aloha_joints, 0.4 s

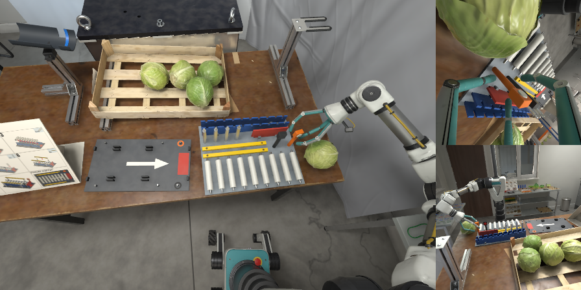R joints 78 50 -65 91 115 -87 -72, 595 -157 92, -21 61 -76, -27 71 65, 60, tips 0 -36 199, 31 18 200, -31 18 200. Torso joints 254. Base. Camera 191 193 868, 41 -2 -91, 2 -100 3
[1.354, 0.870, -1.131, 1.581, 2.011, -1.511, -1.250, 0.34, 0.000, -0.036, 0.199, 0.031, 0.018, 0.200, -0.031, 0.018, 0.200, 0.254, 0.000, 0.000, 0.000]

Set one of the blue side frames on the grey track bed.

[1.501, 0.822, -1.107, 1.557, 2.069, -1.634, -1.168, 0.21, 0.000, -0.024, 0.200, 0.020, 0.012, 0.200, -0.020, 0.012, 0.200, 0.253, 0.000, 0.000, 0.000]
